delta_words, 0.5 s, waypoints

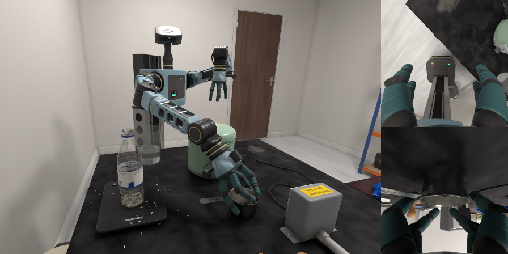R 162 320 449, 57 70 -43, 60 1 80, 93, tips 19 -55 131, 19 55 131, -19 17 131, -19 -18 131. L 151 125 1029, 0 100 0, -47 0 -88, 112, tips 19 66 131, 19 -66 131, -19 -66 131, -19 66 131. Camera 1124, 0 27 96, 100 -2 0

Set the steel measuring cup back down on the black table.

R left 16 up 38 away 12 tipaway 0 close 1t500501500i500500499m500537500r500464500 L right 0 tipaway 0
